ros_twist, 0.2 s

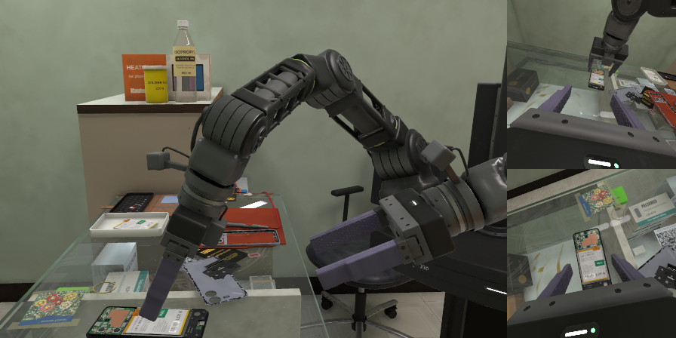R 701 -264 56, 27 -33 -91, -77 -64 0, 85. L 581 -68 128, 58 -70 -42, -77 -64 0, 85. Camera 1002 197 367, -71 -66 -24, -68 73 0

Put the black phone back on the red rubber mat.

right_twist: {linear: {x: 0.002, y: 0.002, z: -0.075}, angular: {x: 0.00, y: 0.00, z: 0.00}}
right_gripper: {position: 0.085}
left_twist: {linear: {x: -0.001, y: 0.001, z: 0.001}, angular: {x: 0.00, y: 0.00, z: 0.00}}
left_gripper: {position: 0.085}
